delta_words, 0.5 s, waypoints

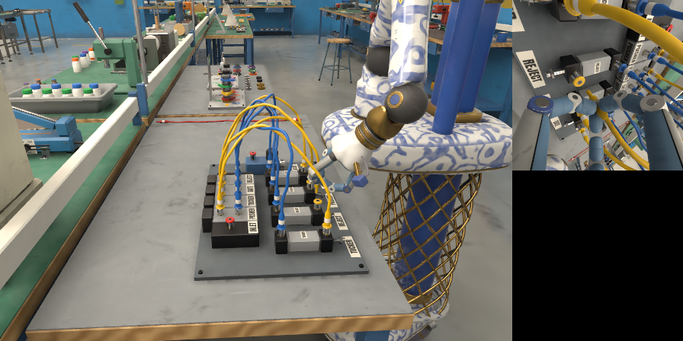R 134 393 728, -54 79 29, -70 -61 36, 7, tips 0 -11 130, 12 4 132, -11 4 132. Base. Camera 1309, 0 45 89, 100 1 0

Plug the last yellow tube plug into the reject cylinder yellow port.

R right 3 down 18 near 4 tipnear 1 tipright 3 close 7t500505498i486493489m515496490 B500500500
